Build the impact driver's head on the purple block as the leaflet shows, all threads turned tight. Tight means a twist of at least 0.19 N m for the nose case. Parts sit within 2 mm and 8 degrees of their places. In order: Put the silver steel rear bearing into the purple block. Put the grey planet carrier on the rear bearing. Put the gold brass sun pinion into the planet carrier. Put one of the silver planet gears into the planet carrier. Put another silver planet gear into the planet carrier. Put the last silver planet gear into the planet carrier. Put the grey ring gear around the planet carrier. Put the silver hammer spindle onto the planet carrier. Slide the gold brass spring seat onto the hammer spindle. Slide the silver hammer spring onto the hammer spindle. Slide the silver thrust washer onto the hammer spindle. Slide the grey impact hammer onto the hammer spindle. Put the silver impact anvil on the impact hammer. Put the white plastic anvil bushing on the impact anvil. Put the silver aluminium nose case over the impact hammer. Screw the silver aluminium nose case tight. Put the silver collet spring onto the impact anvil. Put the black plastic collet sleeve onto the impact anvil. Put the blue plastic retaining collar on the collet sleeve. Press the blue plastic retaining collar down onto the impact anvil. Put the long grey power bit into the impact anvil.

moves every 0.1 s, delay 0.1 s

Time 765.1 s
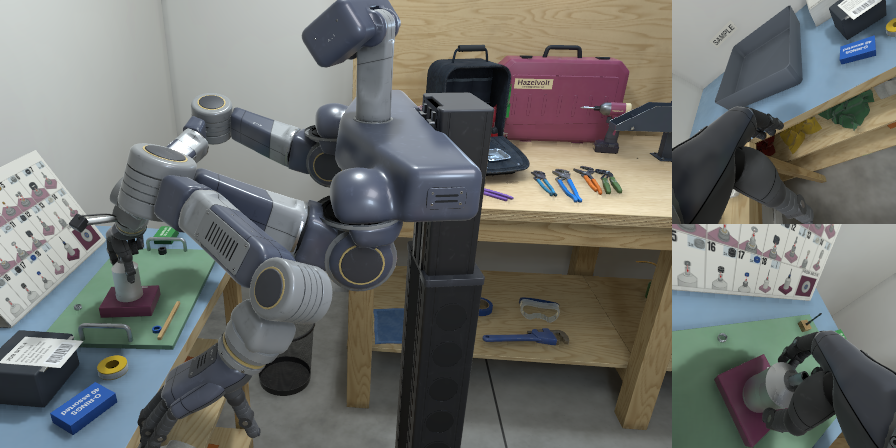C525 R388649508500600501432500573058t515510624i524583625m506583626r490541563l478540556e434576558 L463629374500600500600500509096t515512623i521394624m504394625r487393622l472396602e441567428

R500499500500447500500r500500502l501500502e527498546
R500499500499449500500
R501499500499452500500r500499501e526503534
R500499500499458500500r500499501l500499501e521513528
R499499501499463500500e516523523
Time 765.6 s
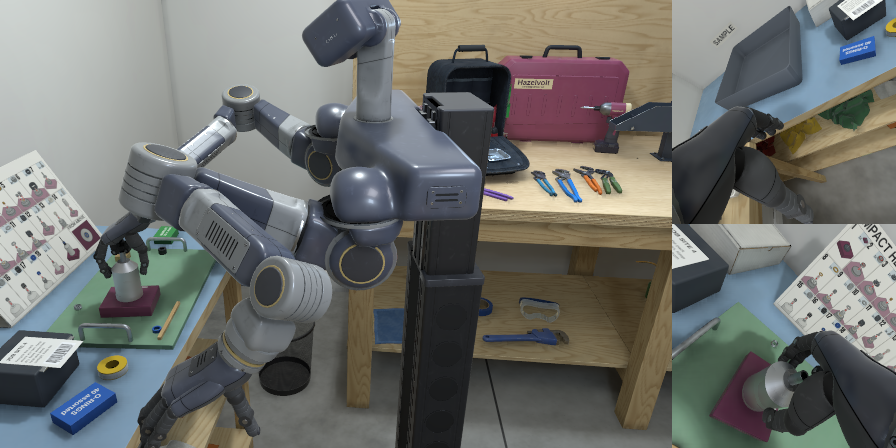C525 R388649508501600501401501483058t515510624i524583625m506583626r490541565l479540559e447575581 L463629374500600500600500509096t515512623i521394624m504394625r487393622l472396602e441567428

R499499500499465500500
R499499500500466501500
R500499500500466501500
R501499500500466501500e498542500
R501499499500462501500e492553491
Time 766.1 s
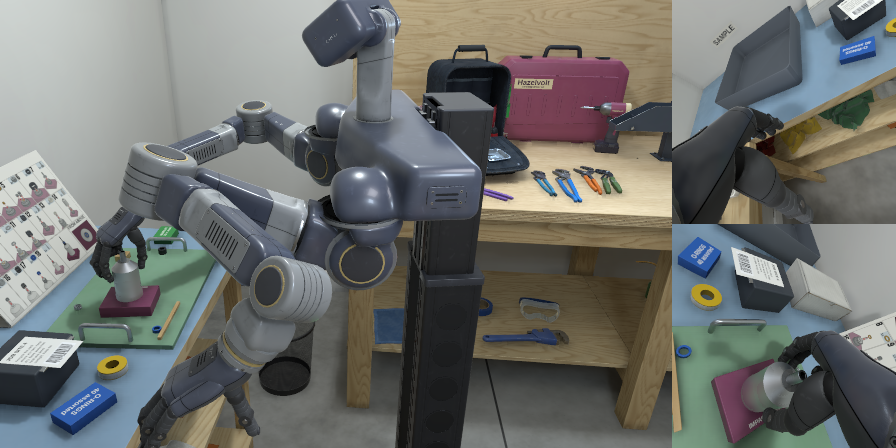C525 R387648508500600500433500425058t515510624i524583625m506583626r490540566l478539560e452588589 L463629374500600500600500509096t515512623i521394624m504394625r487393622l472396602e441567428

R501501499500456500500e483544479
R501501500501451500500
R501500499501448501500
R502499498500459500500
R502499499500480500500
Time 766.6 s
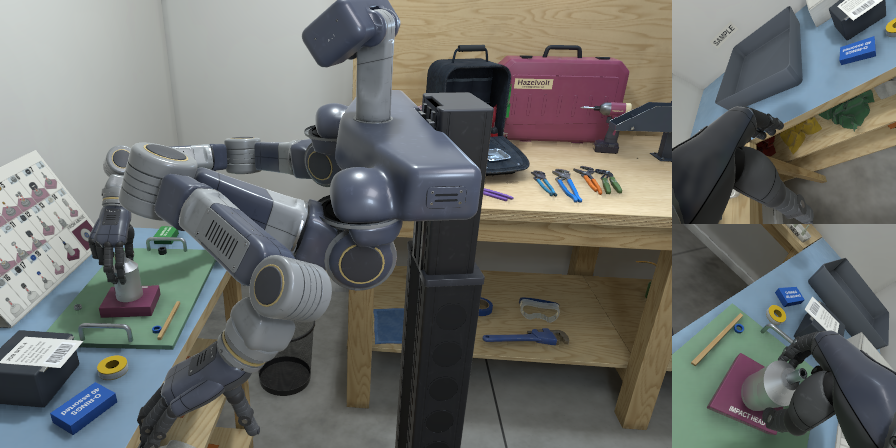C525 R387648508499600500513500401058t515510624i524583625m506583626r490540566l478539560e443605577 L462629375500600500600500509096t515512623i521394624m504394625r487393622l472396602e441567428

hold
hold
hold
hold
Rt500505500i500496500m500496500
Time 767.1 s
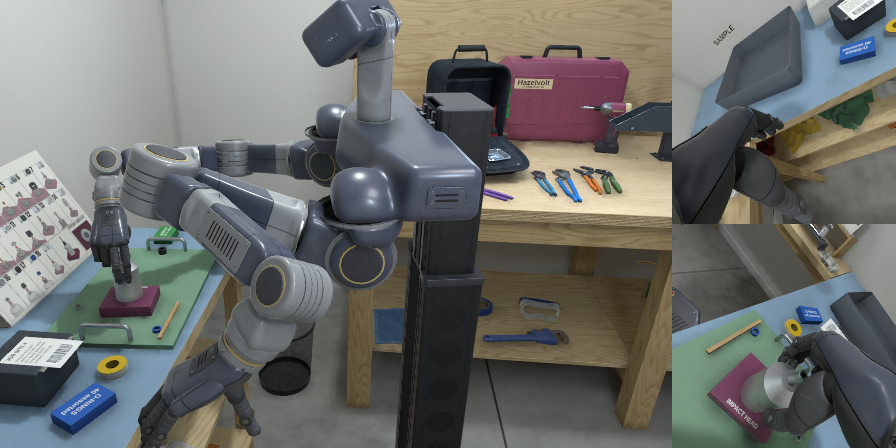C525 R387648508499600499530500405058t515510624i524583625m506583626r490540566l478539560e440605573 L463629375500600500600500509096t515512623i521394624m504394625r487393622l472396602e441567428

Rt500506500i500495500m500495500
Ri500495500m500495500
Rt500499500i500495500m500495500
Rt500502500i500499500m500499500
Rt500507500i500497500m500497499r500500499l501501499
Rt501513499i499496499m500496498r500500497l501500497
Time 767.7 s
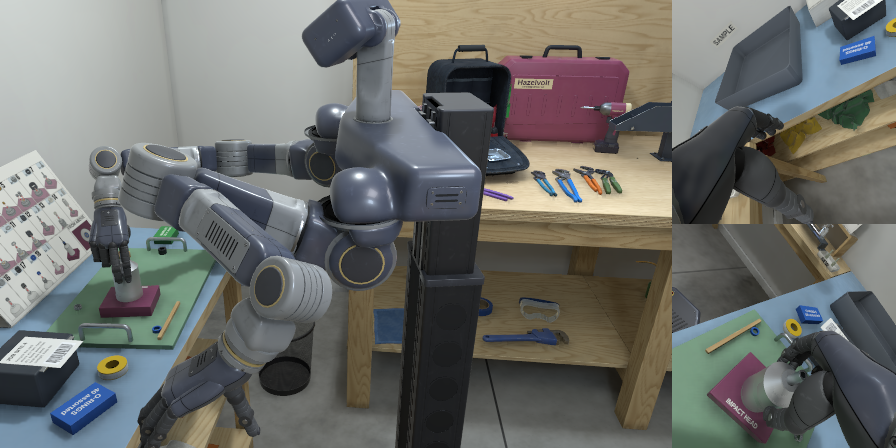C525 R387648507499600500530500405052t515512624i524579626m506578626r490540566l478539560e440605573 L463629374500600500600500509096t515512623i521394624m504394625r487393622l472396602e441567428

Rt501513499m500495499
R501499500500504500500t501513499i499494499m500494499r500500497l501500497
R501500500500523500500r500500497l501501497e513500518
R501500500500543500500
R502499501500548500500r500500497l500500498e527498531
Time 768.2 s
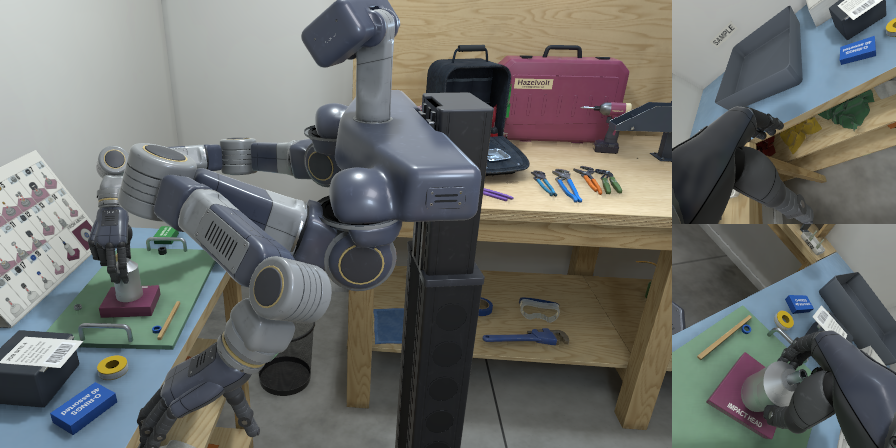C525 R387649508500600501506501400049t515514624i524579625m506578625r490540562l479540555e443605577 L462629374500600500600500509096t515512623i521394624m504394625r487393622l472396602e441567428

R502499500499546500500r500501497l500500498
R501500500499543500500e516484518
R502499500500540500500r500501497l500501498
R502499499500538500500e502484504
R502500499500538500500
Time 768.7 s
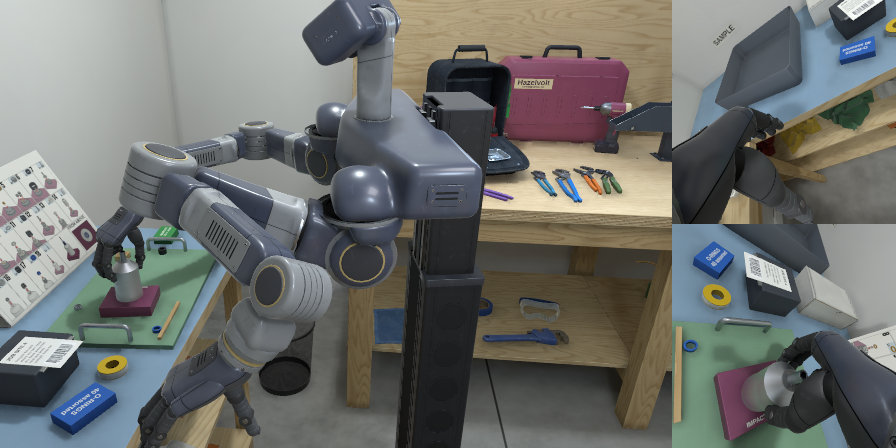C525 R388649508500600501430500428049t514514625i524579625m506578626r490541558l479540553e453598589 L463629374500600500600500509096t515512623i521394624m504394625r487393622l472396602e441566428

R502500499500539500500t503512499r500501499l500501499
R502500499500540500500
R502500499500544500500
R501500499500549500500t504512499r499501499e471496468
R501500499500553500500
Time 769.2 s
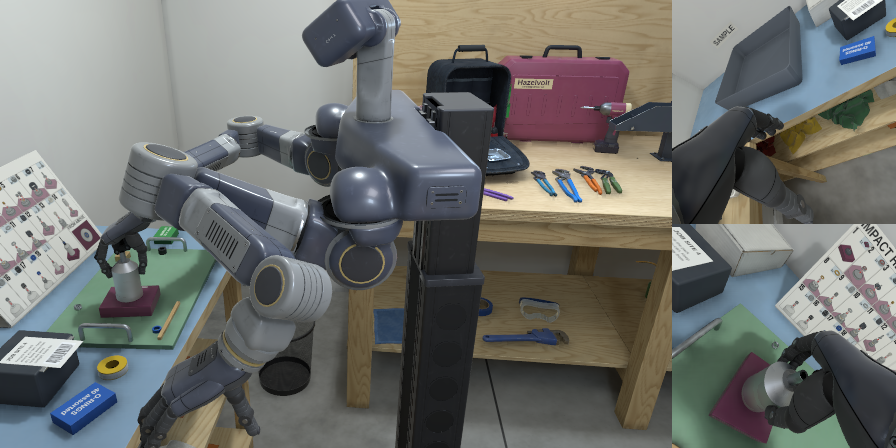C525 R388649508500600500400500499049t514514625i524579625m506579626r490542557l478541551e447594583 L463629375500600500600500509096t515512623i521394624m504394625r487393622l472396602e441567428

R501500498500554500500e468501453
R501500498501555499500
R502500498501555499500e475493449
R502501498501555499500e481476449
R502500498501553499500e487471453
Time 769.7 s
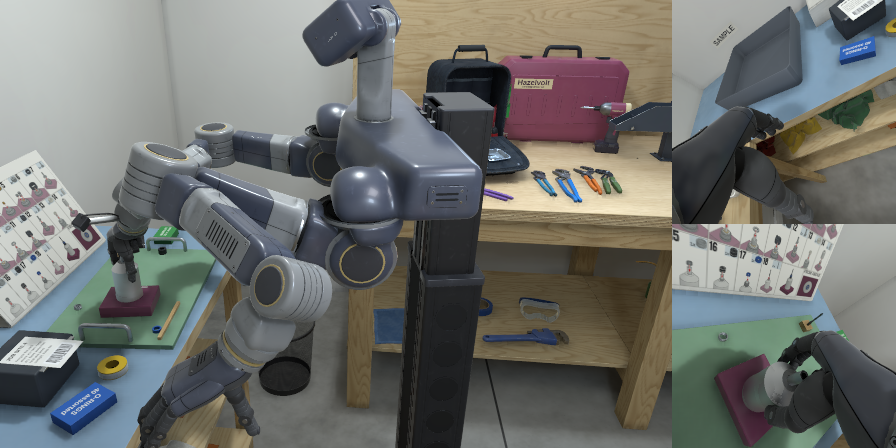C525 R388649508500600500447500585050t514514625i523579625m506578625r490542556l478541551e432593559 L462629375500600500600500509096t515512623i521394624m504394625r487393622l472396602e441567428

R501499498500536500500e493480467
R501499499500514500500
R501499499500503499500
hold
hold
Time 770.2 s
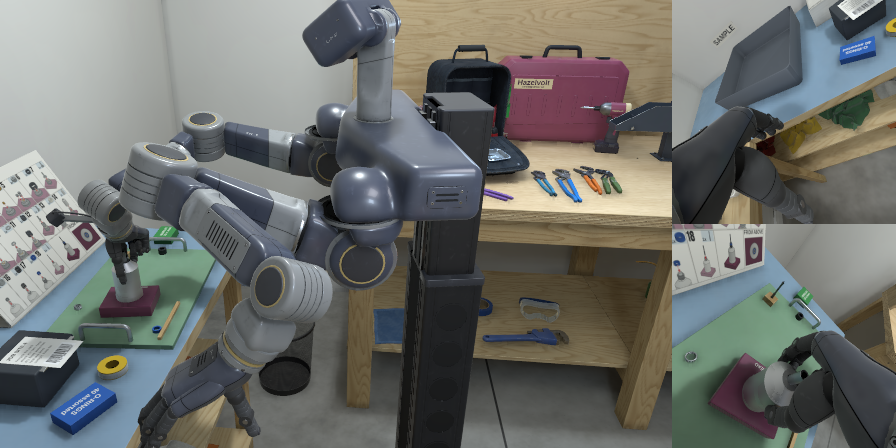C525 R388649508500600500487500599050t514515625i523579625m506579626r490542556l478541551e429584546 L463629374500600500600500509096t515512623i521394624m504394625r487393622l472396602e441567428

Rt504510499m500494499r500501500
Rt501504500i500498500m500497500
Rt500499500i500501500m500501500r500499500e500497497
Rt500498500i500502500m500502500r500499500
Rt500497500i500503500m500503500
Rt500496500i500503500m500503500
Rt500497500
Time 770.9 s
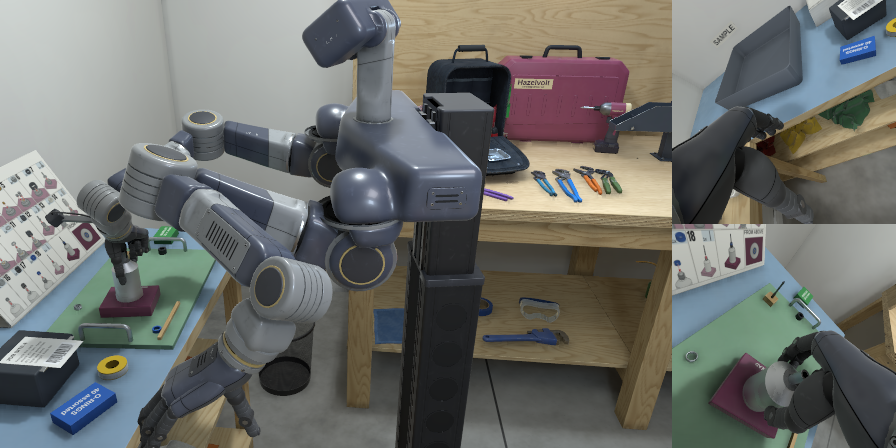C525 R388649508500600500487500599054t514513625i524582625m506582626r490542556l478541551e429583546 L463629374500600500600500509096t515512623i521394624m504394625r487393622l472396602e441567428

Ri500501500
R502499501500499500500r500500503l500499501
R501499501500482500500t501500500r500499504l501498505e504488510
R501500501500460500500r500499507l500499504e509480524
R502500501500449500500l500499503
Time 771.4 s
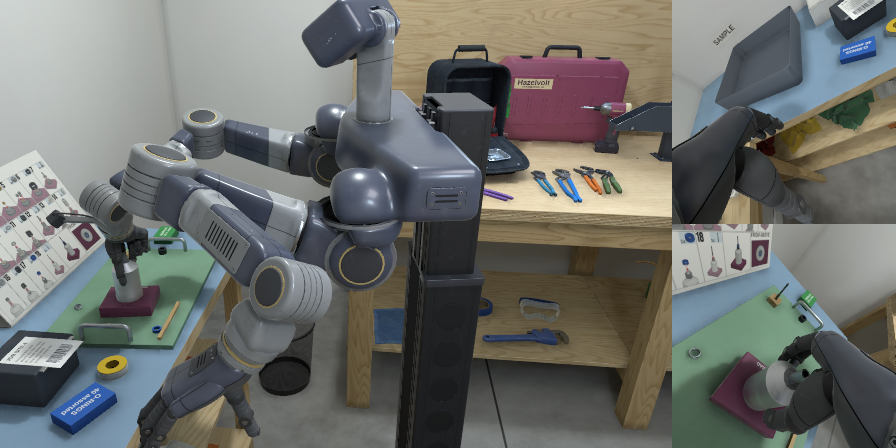C525 R388649507500600500476500597059t514510625i524584625m506583626r490541559l478540553e430581548 L462629374500600500600500509096t515512623i521394624m504394625r487393622l472396602e441567428

R502499501500446500500r500499504l500500502
R501499501500446500500r500500502
R501499501499447500500r500500502l501500502e526496546
R501499501499448500500r500500502
R501499501500450500500l500500502e528502539
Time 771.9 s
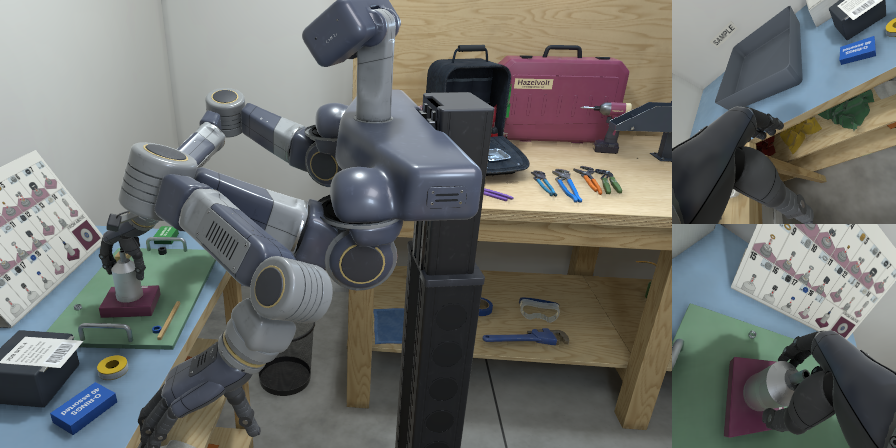C525 R388649508500600501405500531059t515510625i524584625m506584626r490540565l478540557e440575570 L463629374500600500600500509096t515512623i521394624m504394625r487393622l472396602e441567428

R500500501500456500500l500500502
R500500500499463500500e517505520
R499499500499466500500
R499498501500467500500
R499499501500468501500
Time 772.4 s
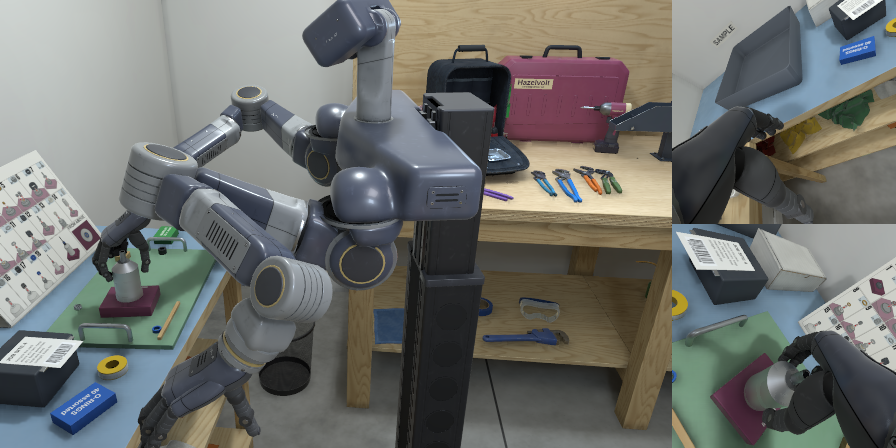C525 R388649508500600501412501452059t515510625i524584625m506584626r490540566l478539559e451577585 L463629374500600500600500509096t515512623i521394624m504394625r487393622l472396602e441567428

R500500500500468501500
R501500500500466500500e497546501
R500499500500460500500e491559491
R500500499500455500500e484555478
R501501500500451500500
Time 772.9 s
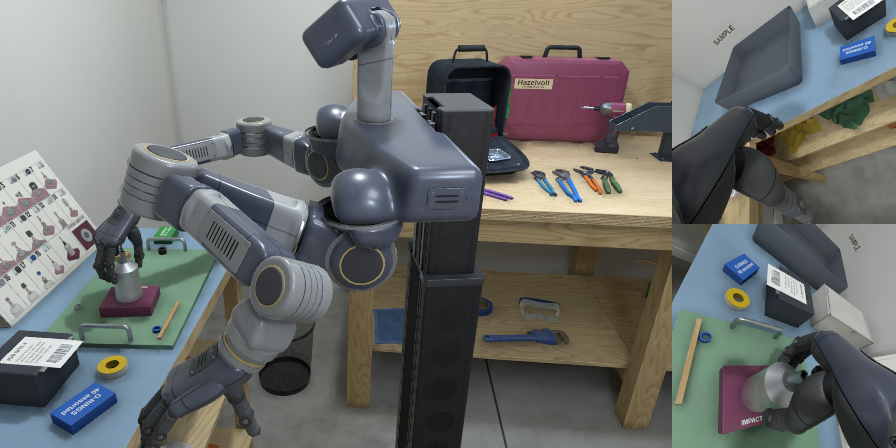C525 R387648508500600500460500408059t515510625i524584625m506584626r490540566l478539559e451599587 L463629374500600500600500509096t515512623i521394624m504394625r487393622l472396602e441567428

R501501499501448500500
R501499498500462501500
R501498499500484501500
hold
hold
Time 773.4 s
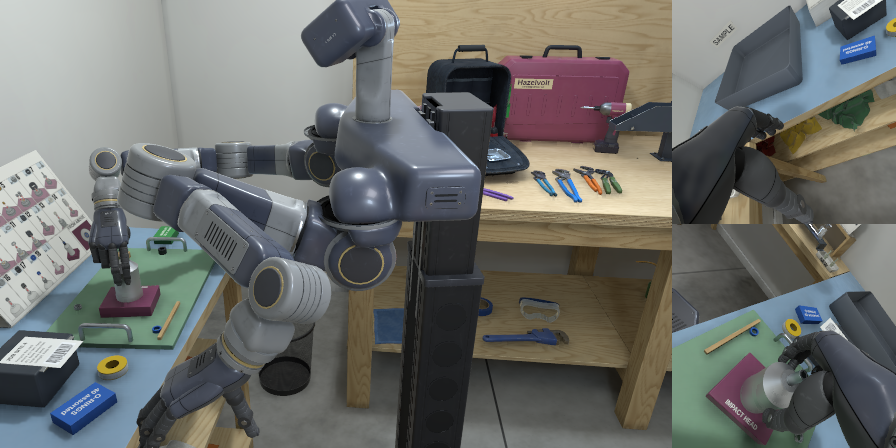C525 R387649507500600499530499405059t515510625i524584625m506584626r490540566l478539559e440606573 L462629374500600500600500509096t515512623i521394624m504394625r487393622l472396602e441567428

hold
hold
Rt500504500i500495500m500495500
hold
Rt500504500i500495500m500494500
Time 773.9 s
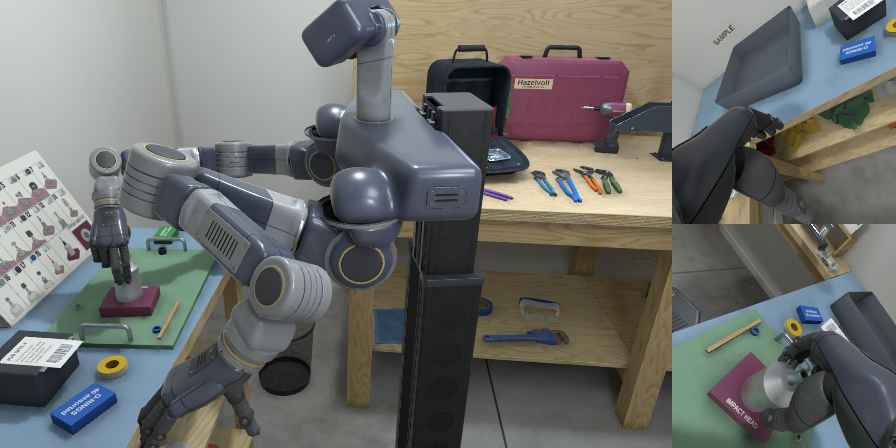C525 R387649508499600499530500405057t515510625i524583625m506583626r490540566l478539559e440606572 L463629374500600500600500509096t515512623i521394624m504394625r487393622l472396602e441567428

R502499500t500504500i500495500m500494500
Rt500499500i501500500m500494500
Rt501502500i500499500m500498499
Rt501507499i500498499m500498498r500500498l501500499
Rt501513498i499495499m500496498r500500497l501500497
R501500501500507500500m500495499
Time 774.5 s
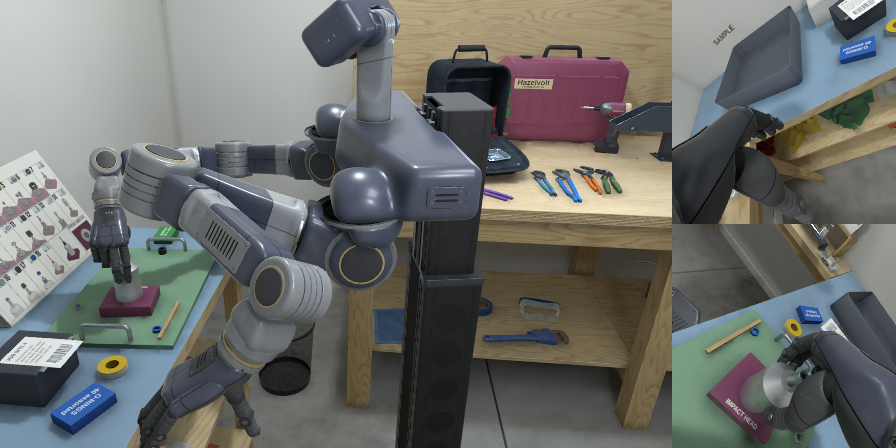C525 R387649507499600500530500405051t515512625i524579625m506577626r490540566l479539559e440606573 L463629374500600500600500509096t515512623i521394624m504394625r487393622l472396602e441567428

R501500501500528500500t501512499i499493500m500493499r500500497e516503521
R501499501500545500500r500500497l501500498
R502499501500548500500l501500498e525497529
R502499500500546500500r500500497l500500498
R502499500500543500500l500500498
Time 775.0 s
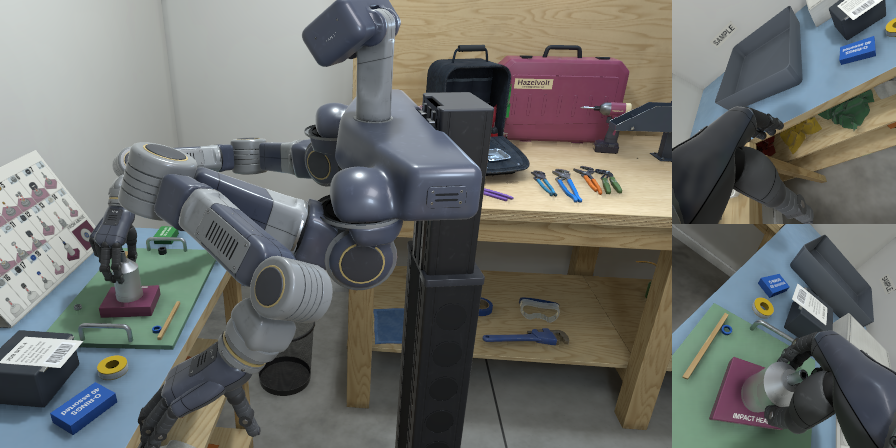C525 R387649508500600500474500403049t514514624i524578625m506577626r490540561l479540555e449606584 L463629374500600500600500509096t515512623i521394624m504394625r487393622l472396602e441567428

R502500500500540500500
R502500500500539500500r500501497l500501498
R502500500501539500500
R502500499501540500500
R502500499500542500500t503512499r500501499l500501499
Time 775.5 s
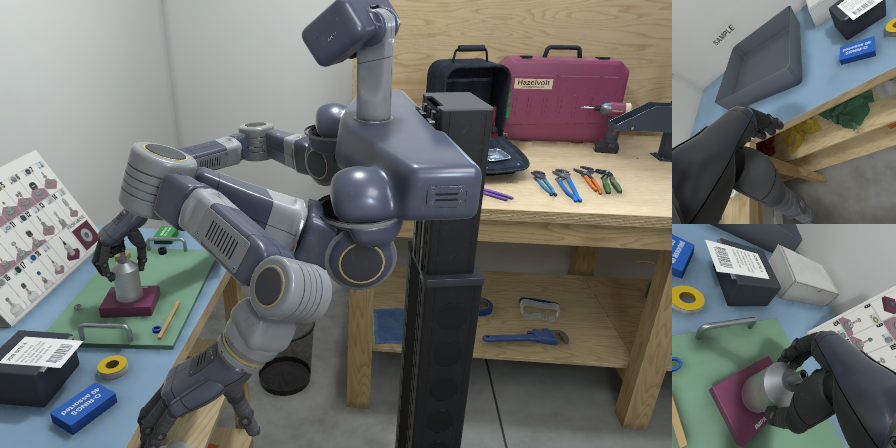C525 R387649508500600500414500449049t513514624i524578626m506577626r490540558l479540553e452598588 L463629375500600500600500509096t515512623i521394624m504394625r487393622l472396602e441567428

R502500499500547500500
R502500499501551500500e468498463
R502500498501553500500r499501499l500501499
R502500498501554499500e469503451
R502500498501554499500e472492448
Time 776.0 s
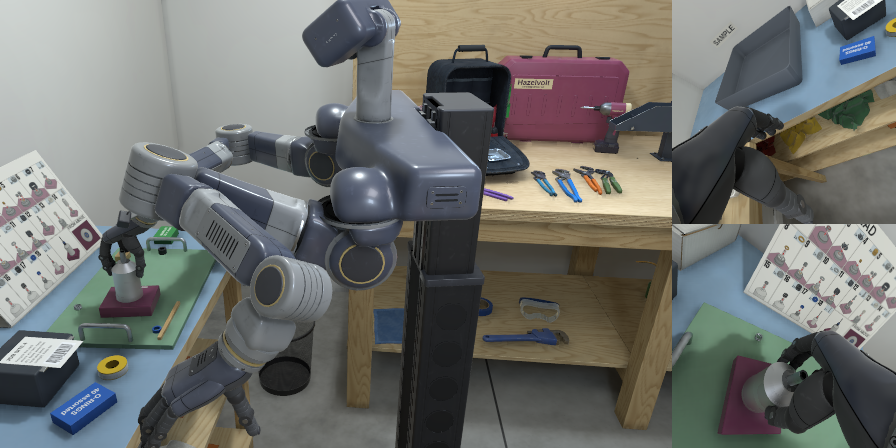C525 R388649508499600499407500537049t514514624i524578626m506577626r490541557l478542551e439598573 L463629375500600500600500509096t515512623i521394624m504394625r487393622l472396602e441567428

R502500498501554499500e476477450
R502500498501554499500e482470450 Le500501501
R502500497501548499500t504512498r500501500e489472457
R501499498500527499500
R501499498500508500500
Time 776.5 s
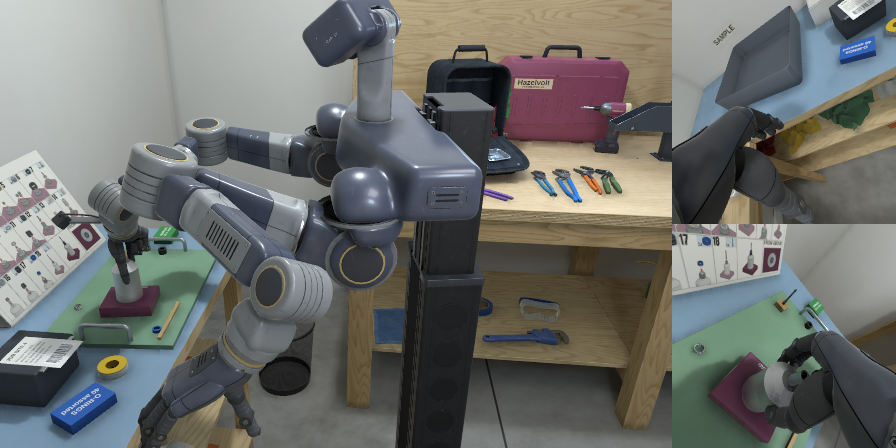C525 R388649508500600500480500598049t514514624i524579626m506577626r490542556l478542551e429587549 L463629374500600500600500509096t515512623i521394624m504394625r487393622l472396602e441567428

R501499499500501500500
hold
Rt502507500i500495500m500495499
Rt500502500i500499500m500499500e500496498
Rt500499500i500501500m500501500
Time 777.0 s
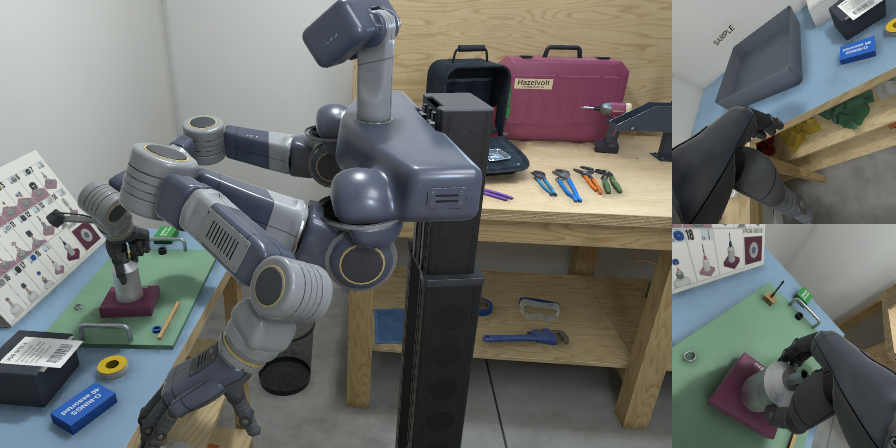C525 R388649508500600501487499599049t515514624i524579626m506577626r490543556l478542551e429586547 L463629374500600500600500509096t515512623i521394624m504394625r487393622l472396602e441567428

Rt500498500i500503500m500503500
Rt500497500i500503500m500503500
Rt500496500i500503500m500503500
Rt500497500m500502500
R501499500i500501500
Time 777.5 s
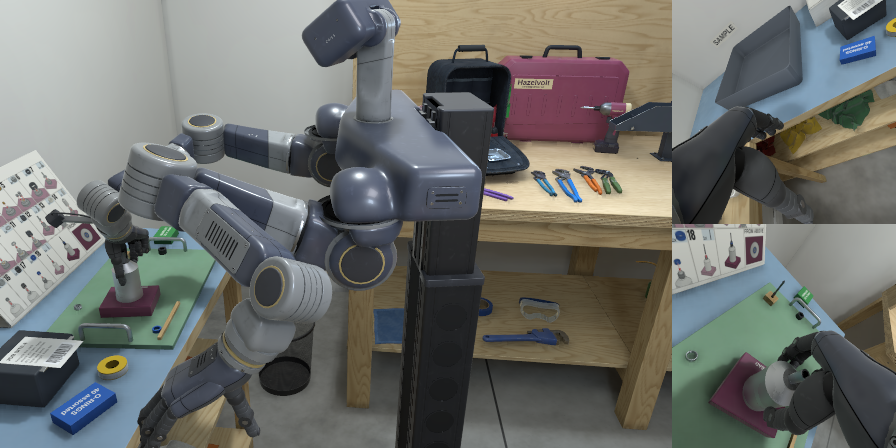C525 R388649507500600500487500599056t514511624i524583626m506582626r490543556l478542551e429585546 L463629374500600500600500509096t515512623i521394624m504394625r487393622l472396602e441567428

R501499500500493500500m500502500r500499502l500499501e501495502
R501499501500473500500r500499504l501498505
R501500502500454500500e510486530
R502499502500447500500t500501500l500500503
R502499502500447500500m501500500r500500502l500500503e519487542
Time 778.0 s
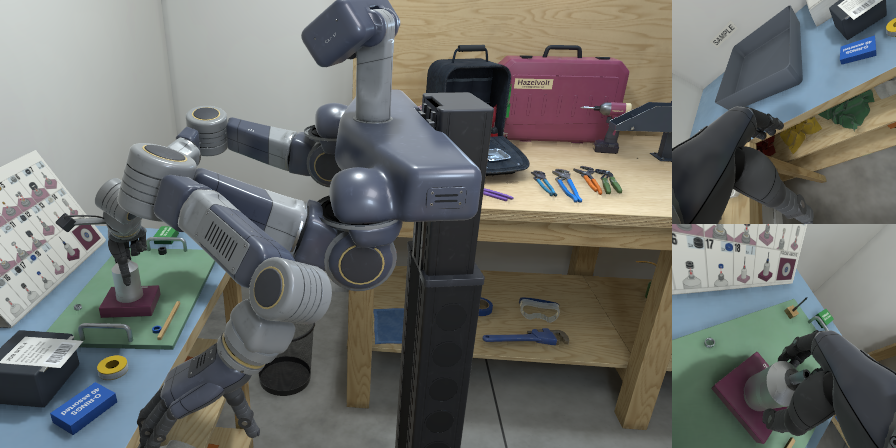C525 R388649507500600500451500587059t515509624i524584626m506584626r490542560l478540555e431581554 L463629374500600500600500509096t515512623i521394624m504394625r487393622l472396602e441567428

R501499501500447500500r500500502l500500502
R500500501500447500500e527495544
R500500500499449500500r500500502l500500501
R501499500499451500500r500500502l500500501e527503535
R500499501499457500500r500500502
